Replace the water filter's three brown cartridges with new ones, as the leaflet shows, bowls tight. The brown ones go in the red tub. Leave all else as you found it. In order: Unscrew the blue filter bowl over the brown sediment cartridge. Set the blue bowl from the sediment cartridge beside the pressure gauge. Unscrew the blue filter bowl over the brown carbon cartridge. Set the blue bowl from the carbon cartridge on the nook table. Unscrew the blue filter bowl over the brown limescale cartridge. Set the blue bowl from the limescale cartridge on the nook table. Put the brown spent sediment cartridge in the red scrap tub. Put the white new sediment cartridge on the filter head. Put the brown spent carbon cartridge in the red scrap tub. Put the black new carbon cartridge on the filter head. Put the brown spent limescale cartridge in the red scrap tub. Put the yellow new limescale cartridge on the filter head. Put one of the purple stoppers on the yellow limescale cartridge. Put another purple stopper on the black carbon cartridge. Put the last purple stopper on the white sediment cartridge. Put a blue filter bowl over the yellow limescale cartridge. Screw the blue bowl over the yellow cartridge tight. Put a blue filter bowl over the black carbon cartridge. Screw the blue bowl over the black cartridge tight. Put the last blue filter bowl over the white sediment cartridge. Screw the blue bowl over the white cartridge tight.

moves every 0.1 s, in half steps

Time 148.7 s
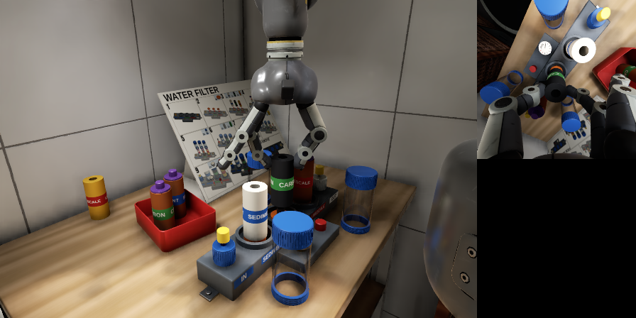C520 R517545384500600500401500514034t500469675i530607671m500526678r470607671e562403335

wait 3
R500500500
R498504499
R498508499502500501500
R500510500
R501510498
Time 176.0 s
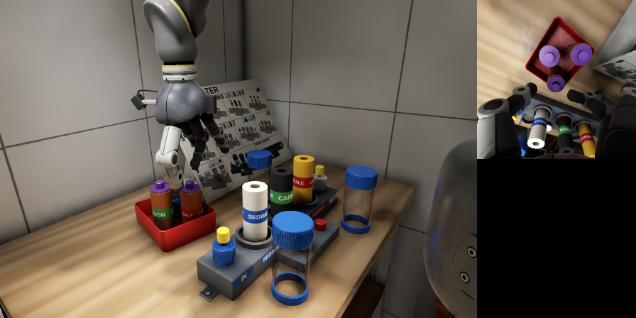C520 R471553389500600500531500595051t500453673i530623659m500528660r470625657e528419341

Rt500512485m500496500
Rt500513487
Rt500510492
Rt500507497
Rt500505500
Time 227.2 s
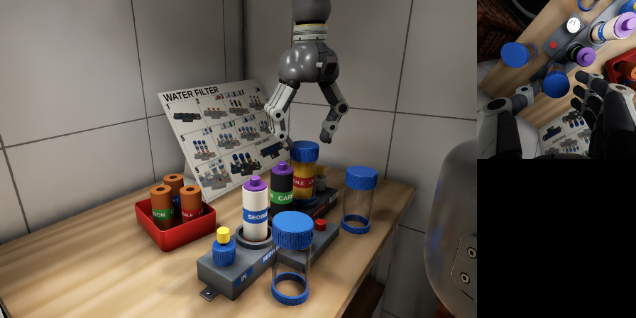C520 R530538400500600500402500479064t500455676i530543678m500543678r470542678e569404337

R502500501500394500500
R500502500500394500500e537512515
R498508499500400500500
R500518500499422502500
R500526500499446502500t500504500i500496500m500496500r500496500
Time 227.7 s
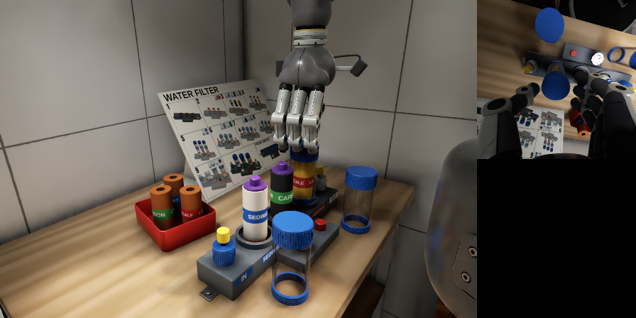C520 R530541400500600499454499411064t500455676i530542678m500543678r470542678e578408341

R499520502502470501500t500505500i500495500m500495500r500495500
R500512500500488500500t500505500i500495500m500495500r500495500
Rt500505500i500495500m500495500r500495500
Rt500500499i500495500m500495500r500495500
Rt500499500i500495500m500499500r500495500
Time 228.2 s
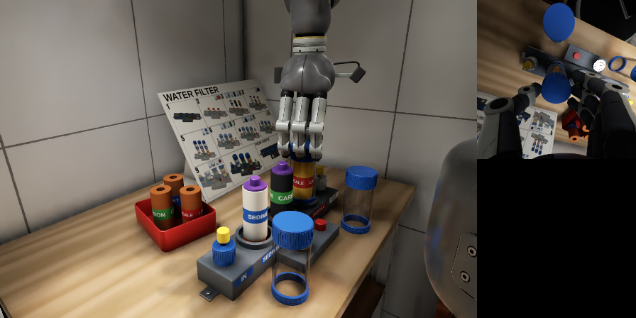C520 R530543400500600499463499407055t500459676i530535678m500537678r470534678e579410344

Rt500499500i500495500r500495500
Ri500495500r500495500
Ri500495500r500495500
Ri500495500r500495500
Ri500495500r500495500
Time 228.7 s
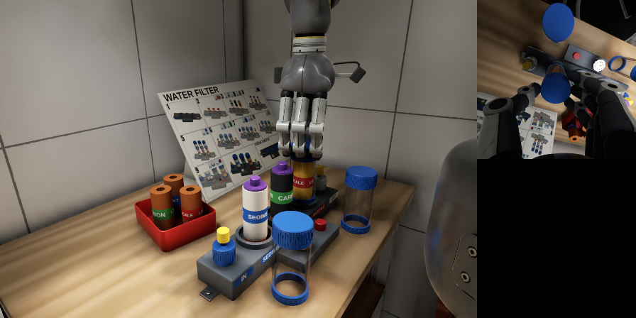C520 R530543400500600499463499407056t500458676i530528678m500537678r470527678e579410344

Ri500495500r500495500
Ri500495500r500495500
R500500500500504500500i500495500r500495500
R500500500500528500500i500495500r500495500
R500500500501556498500i500495500r500499500
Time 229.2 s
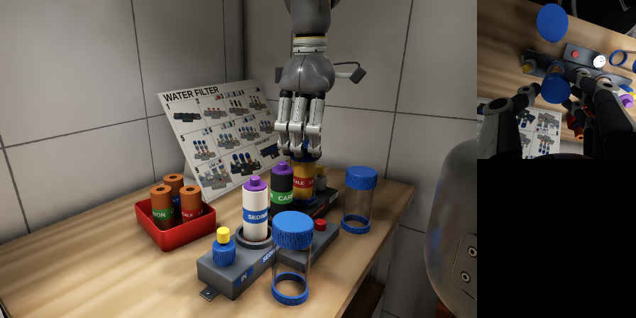C520 R530543400500600499449499414056t500458676i530521678m500537678r470522679e578409343

R500500500501580498500t500507499i500498499m500496499r500497499
R502500501500598500500t500520495i500493497m500490498r500490496
R502502501500606500500t500531490i500487494m500484496r500484493
R500500500500608500500t500533489i500485494m500482496r500482493
R501500498500608500500i500484494m500480495r500482493
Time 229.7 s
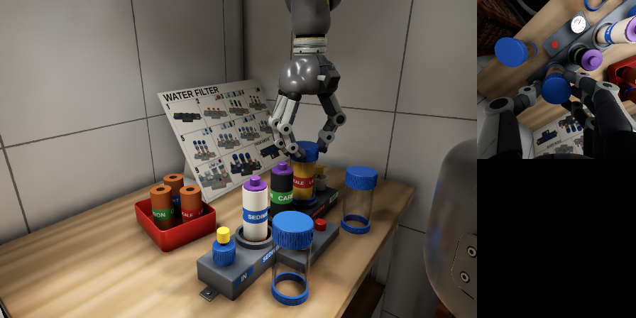C520 R530544400500600500400499493051t500461675i530519677m500536678r470520678e570407341

R501500498500606500500r500482494
R500498497501606498500
R500498497500608497500
R501500498498608499500
R501500498500606500500
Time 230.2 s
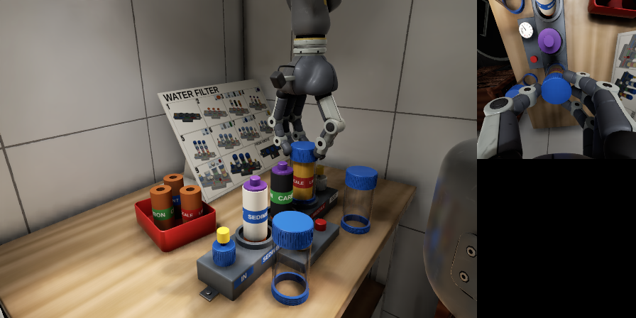C520 R530544401500600500444500583051t500462675i530519677m500536678r470520678e561405338

R500498497500606500500
R500498497498608499500
R500500497498608499500
R500500497498606499500
R500498497497606500500
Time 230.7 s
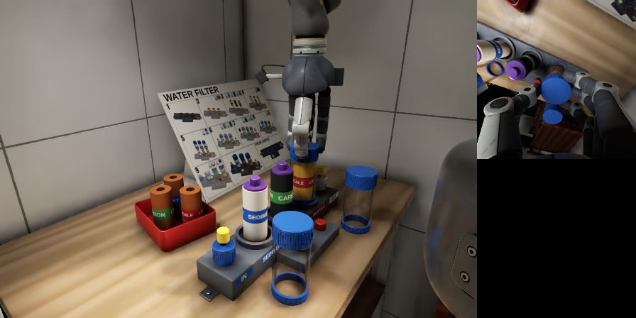C520 R530544401500600500542500591051t500462675i530519677m500536678r470520678e552404335

R500500497499606502500
R500500497500608500500
R500498497498608499500
R500500497497608500500e474504491
R500500497500606500500
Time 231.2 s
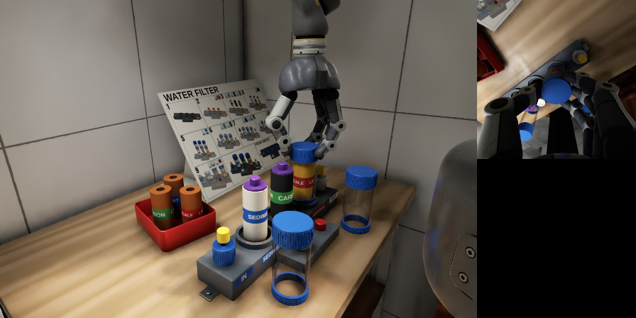C520 R531544401500600500600500509051t500461675i530519677m500536678r470520678e543405332

R500498497500606500500
R498500499500606500500
R498500499500608500500
R498498499500600500500t500524493i500489496m500485497r500487495
R498498499500562500500t500508499i500496499m500495500r500495499
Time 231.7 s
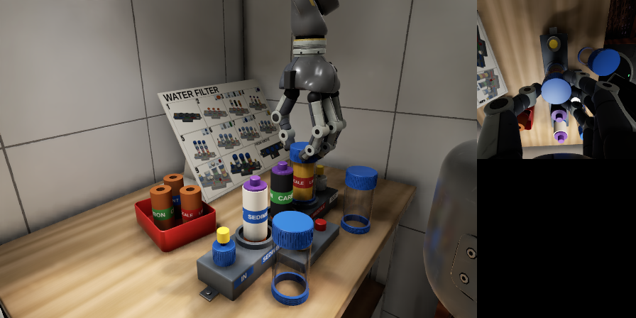C520 R531544400500600500564499423052t500461675i530520677m500536678r470520678e533407329

R498498499502524501500t500499500i500501500m500501500r500501500
Rt500498500i500502500m500502500r500502500
R498498499500498500500t500497500i500503500m500503500r500503500
R498484499500488500500t500497500i500504500m500504500r500504500
R500468500500472500500t500491500i500518500m500508500r500518500
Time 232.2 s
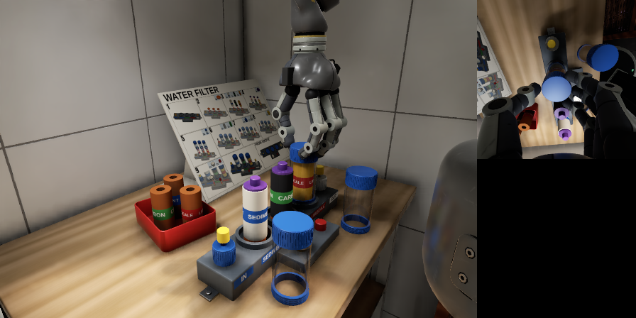C520 R530542400500600500565500424060t500457675i530525678m500540678r470525678e533407327

R501470498500440500500t500493500i500522499m500505500r500520499
R500482500500408500500t500497501i500518500m500501500r500515500
R502494501500396500500t500502500i500507500m500498500
R502498501500394500500t500504500
R501500498500394500500i500498500
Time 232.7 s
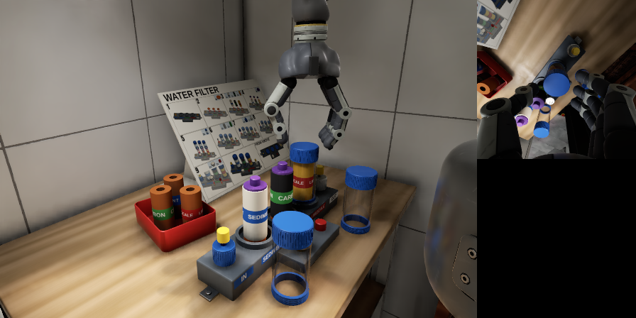C520 R530538400500600500600500504065t500454676i530543678m500543678r470542678e541403327

R500500500499394502500t500502500
R500500500499394502500
R500500500500394500500
R500500500500394500500
R500500500500394500500
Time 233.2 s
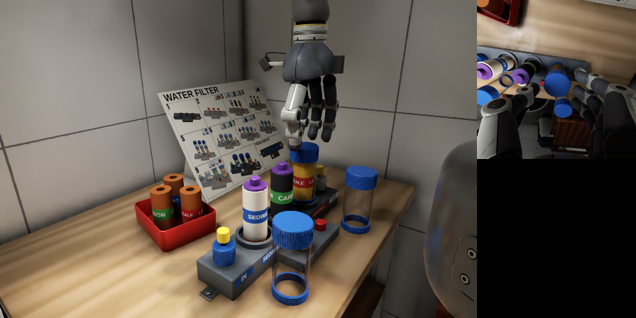C520 R530538400500600500548500588064t500456676i530542678m500543678r470542678e550402330

R502500501500394500500
R501500498500394500500e535500514
R500500500500394500500
R500500500500394500500
R500500500499394502500
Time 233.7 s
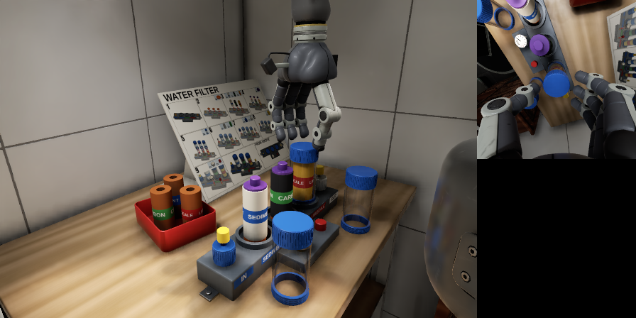C520 R530538400500600500449500586064t500456676i530542678m500543678r470542678e558402333

R501500498499394502500
R502500501500394500500
R500500500500394500500
R500498500500394500500
R500500500500394500500
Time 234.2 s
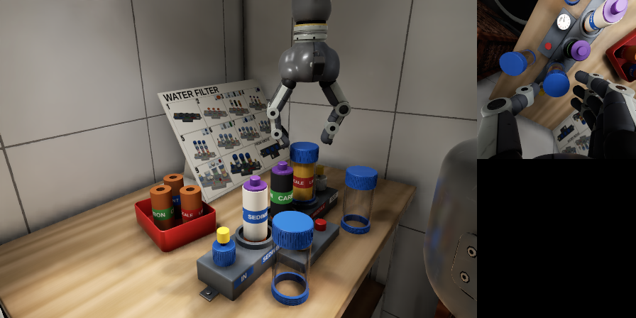C520 R530538400500600500400500500064t500456676i530542678m500543678r470542678e566403336

R500500500500394500500
R500500500500394500500
R500502500500394500500
R500508500500400500500
R500520500500420500500
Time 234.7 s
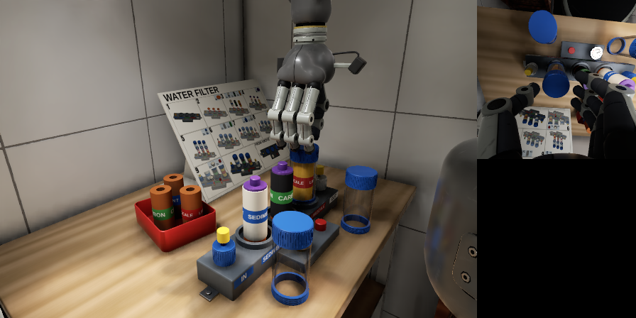C520 R530540400500600500445500417064t500456676i530542678m500543678r470542678e574406339

R500530500500446500500t500504500i500496500m500496500r500495500
R500524500500472500500t500505500i500495500m500495500
R500512500500488500500t500505500m500495500r500494500
Rt500505500i500495500m500495500r500494500
R500502500t500499500i500495500m500495500r500494500
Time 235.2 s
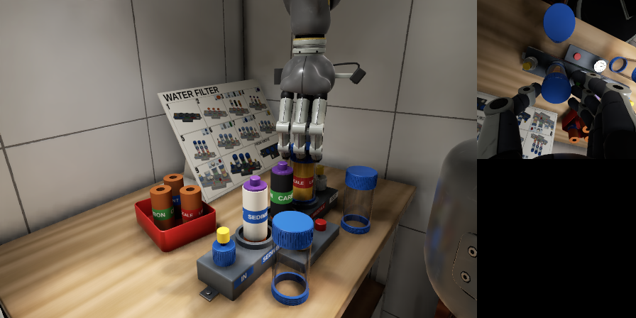C520 R530544400500600500463500407054t500460676i530536678m500537678r470535679e576409343

Rt500499500i500495500m500499500r500494500
Ri500495500r500494500
Ri500495500r500494500
Ri500495500r500494500
Ri500495500r500494500
